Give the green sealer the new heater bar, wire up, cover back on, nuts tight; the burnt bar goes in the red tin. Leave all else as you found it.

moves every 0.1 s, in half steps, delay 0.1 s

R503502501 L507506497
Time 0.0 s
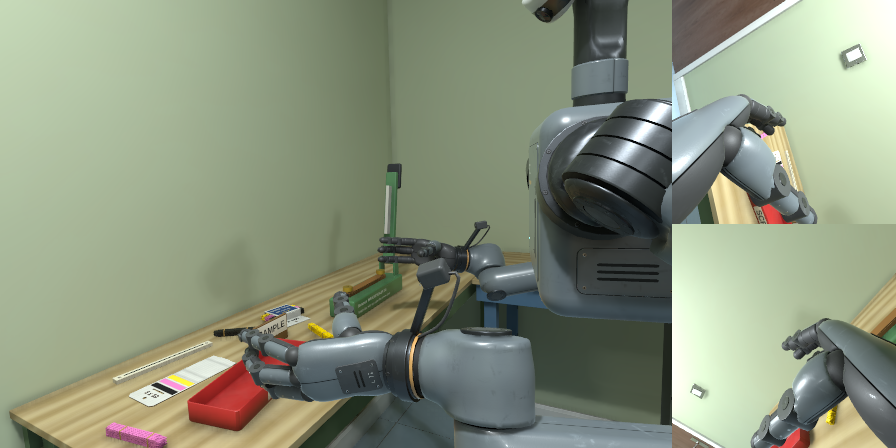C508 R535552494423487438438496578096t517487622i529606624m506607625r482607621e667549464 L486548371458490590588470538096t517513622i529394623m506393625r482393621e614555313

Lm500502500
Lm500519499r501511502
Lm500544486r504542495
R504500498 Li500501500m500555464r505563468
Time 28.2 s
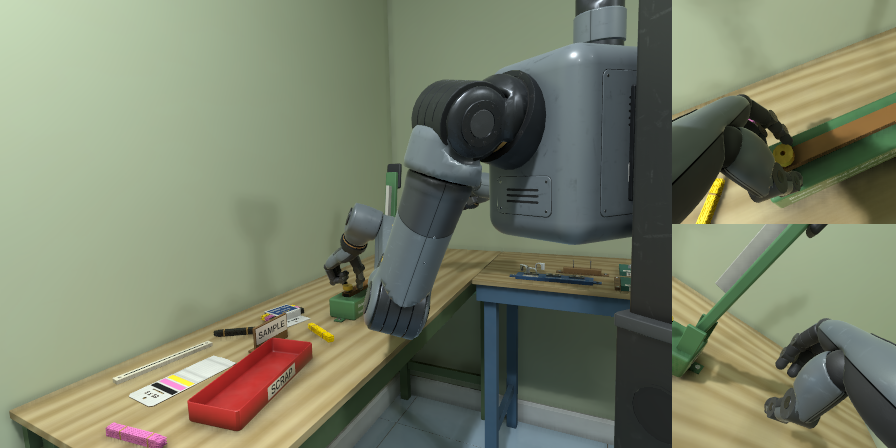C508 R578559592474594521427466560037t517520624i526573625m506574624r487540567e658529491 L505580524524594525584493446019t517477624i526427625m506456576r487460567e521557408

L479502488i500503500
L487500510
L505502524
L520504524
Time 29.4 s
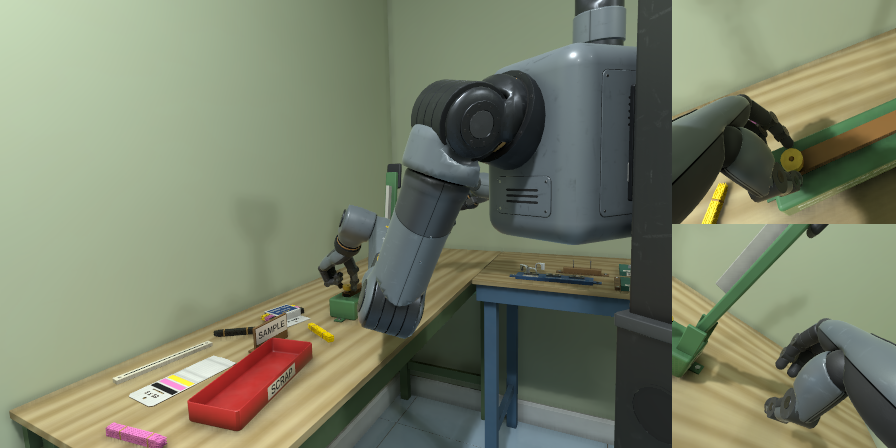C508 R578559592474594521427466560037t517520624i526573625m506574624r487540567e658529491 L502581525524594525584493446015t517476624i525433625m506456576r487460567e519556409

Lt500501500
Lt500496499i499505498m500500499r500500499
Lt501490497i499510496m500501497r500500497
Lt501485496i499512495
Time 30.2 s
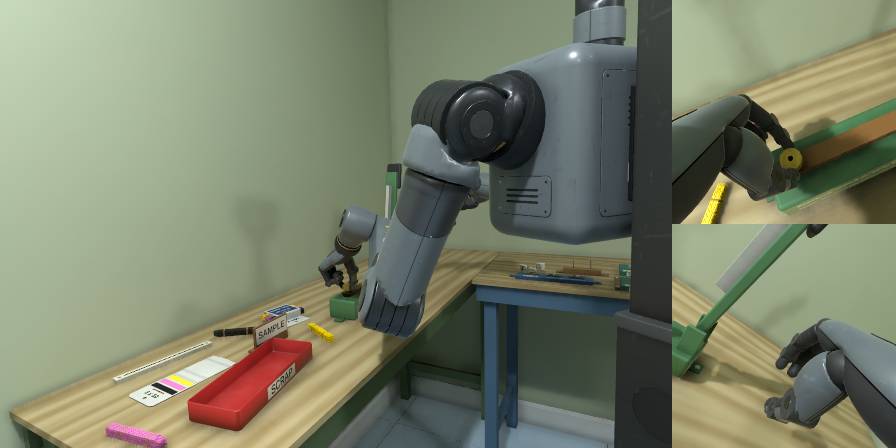C508 R578559592474594521427466560037t517520624i526573625m506574624r487540567e658529491 L502581525524594525584493446009t516473623i525437624m506457571r487460562e519556409

hold
L501498497m500500497r500500497
L501492497
L501484497m500500497r500499498
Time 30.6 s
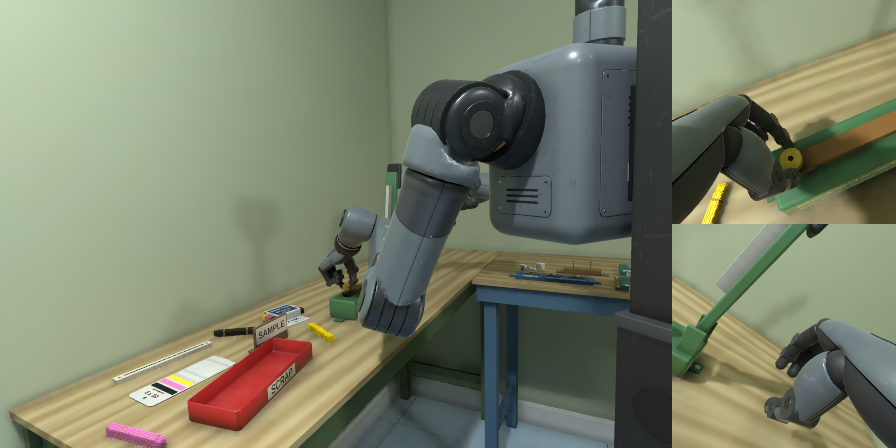C508 R578559592474594521427466560037t517520624i526573625m506574624r487540567e658529491 L502581525524594525584493446009t516473623i525437624m506457568r487460559e519556409

L501478497
L506476493
L521486479m500499498r500499499
L541498461
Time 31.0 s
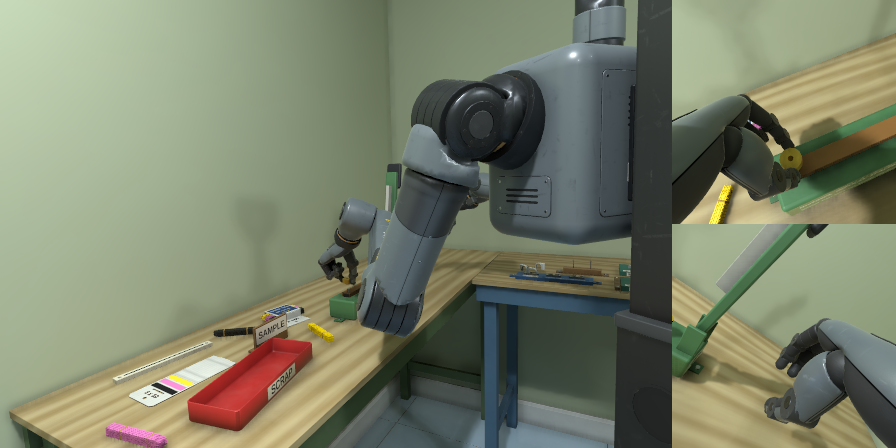C508 R578559592474594521427466560037t517520624i526573625m506574624r487540567e658529491 L502576524524594525584493446009t516473623i525437624m506457565r487459558e519556410

L563508441
L571518431e526516452
L562548439e523512451
L547574454e520508457
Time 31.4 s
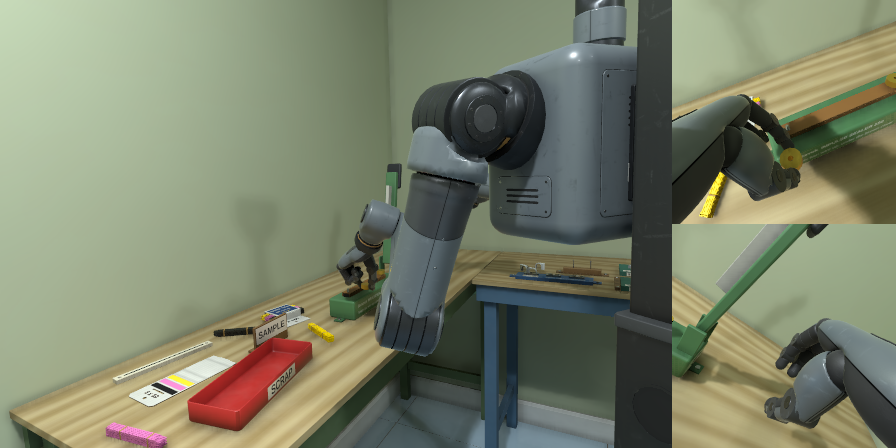C508 R578559592474594521427466560037t517520624i526573625m506574624r487540567e658529491 L515579512524594525584493446010t516473623i525437624m506456564r487458557e524559399

L530574470
L518562482
L510546493
L505532496
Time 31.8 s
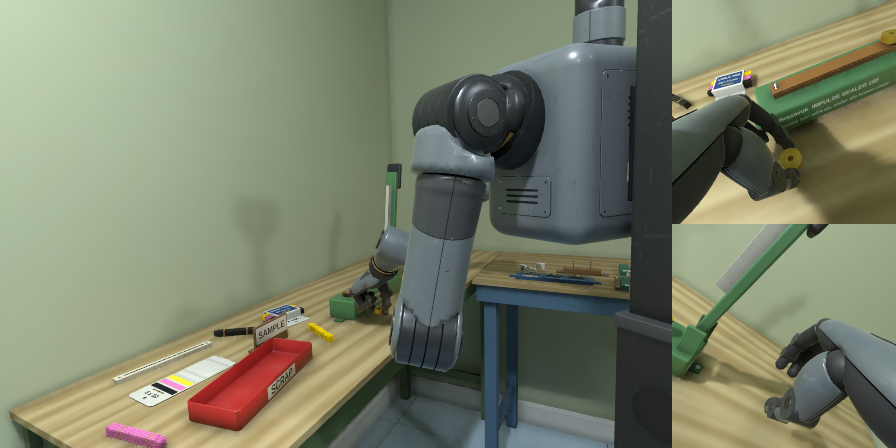C508 R578559592474594521427466560037t517520624i526573625m506574624r487540567e658529491 L521592507524594525584493446010t516473623i525437624m506456564r487458557e528561390

L501522497
L501516497
hold
hold
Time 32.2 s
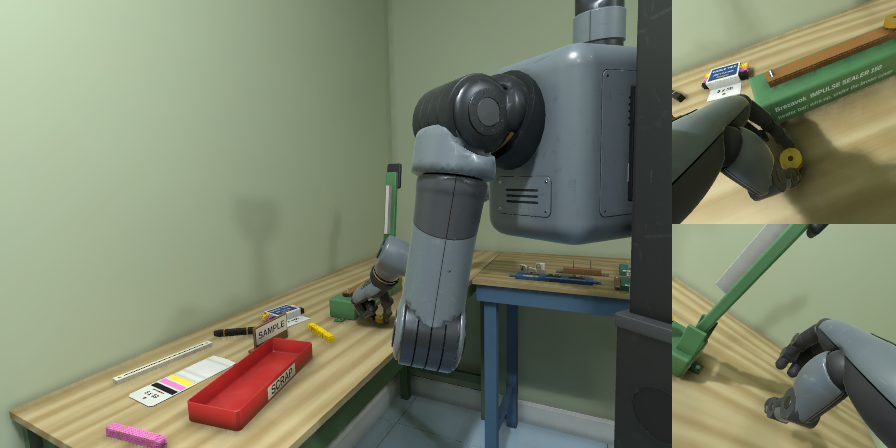C508 R578559592474594521427466560037t517520624i526573625m506574624r487540567e658529491 L521598507524594525584493446010t516473623i525437624m506456564r487458557e529561389

L501502497
hold
Lt502490498i499509498r500499499
Lt501497499i500503499r500499500
Lt500501500i500499500r500501500
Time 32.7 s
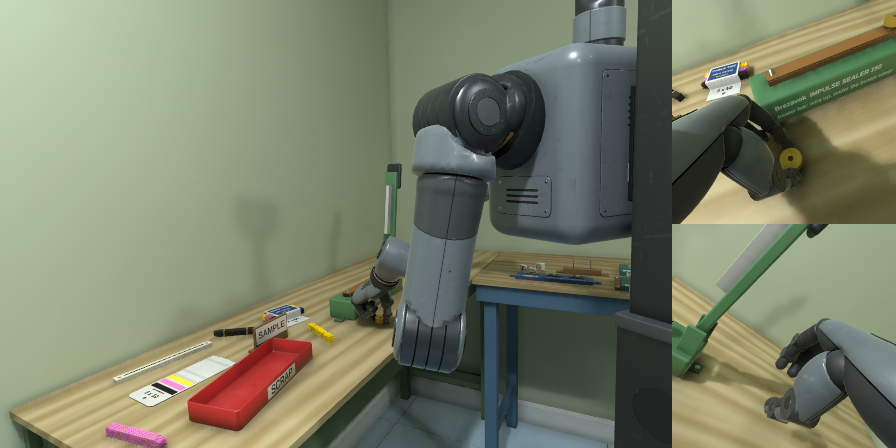C508 R578559592474594521427466560037t517520624i526573625m506574624r487540567e658529491 L521598506524594525584493446010t516473623i525437625m506456564r486457557e529561388

Lt500502500r500501501
Lt500502500i500498500
Lt500502500i500498500
Lt500503500i500497500
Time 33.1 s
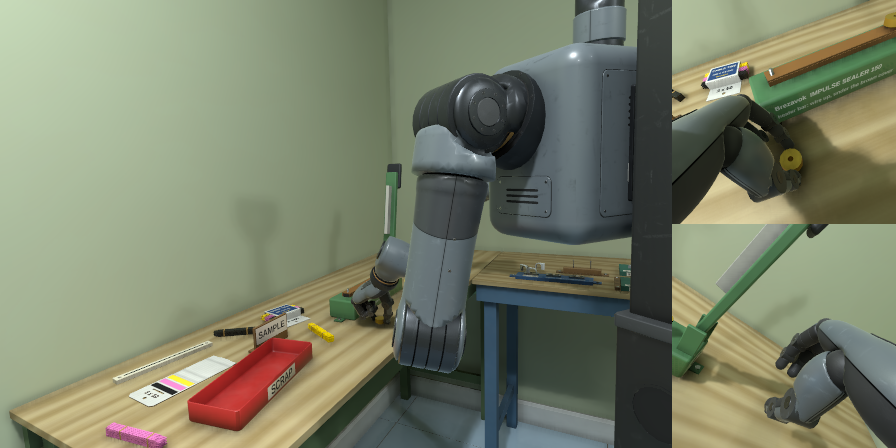C508 R578559592474594521427466560037t517520624i526573625m506574624r487540567e658529491 L521598506524594525584493446014t516475623i525435625m506456564r487458557e529561388

L502500499t500502500i500497500m500500502r500500502
Li500497500m500500506r500501505
Lr500501505
L501496497i500498500m500500506r500501506
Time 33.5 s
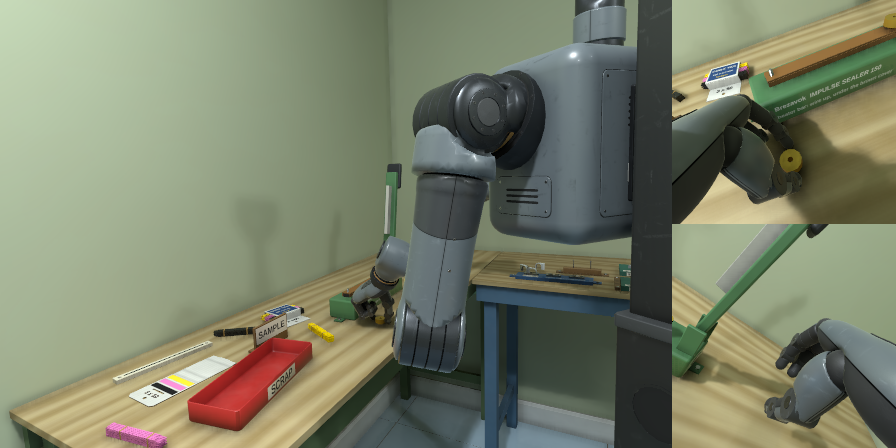C508 R578559592474594521427466560037t517520624i526573625m506574624r487540567e658529491 L521598507524594525584493446017t516477623i525432625m506456566r487459559e529561389

L501476502m500500505r500501505
L502452508t501500500m500500505
L504430518e489496552
L507416528e476492567
